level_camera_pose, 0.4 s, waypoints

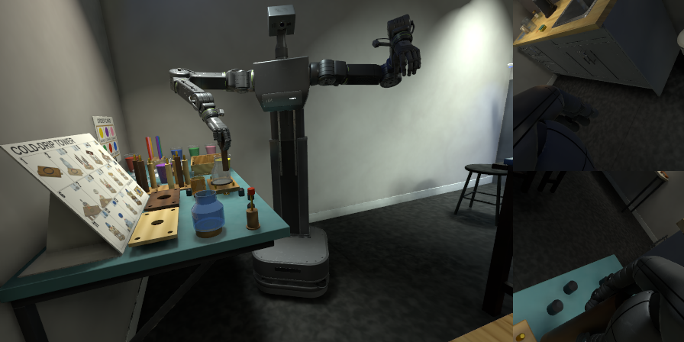R -135 112 888, -1 100 0, 66 1 -76, 17, tips 13 23 104, 20 54 105, 6 53 105, -8 36 47, -18 35 42. L 511 -96 865, 0 100 0, 22 0 97, 81, tips 13 10 103, 18 -89 104, 3 -90 105, -11 -90 102, -24 -88 86. Base. Camera 1032, -2 24 97, 100 7 0
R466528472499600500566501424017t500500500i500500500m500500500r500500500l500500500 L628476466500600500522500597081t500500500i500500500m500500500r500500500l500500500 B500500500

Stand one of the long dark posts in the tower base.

R472537475500600500566500425003t501515496i499492497m500493497
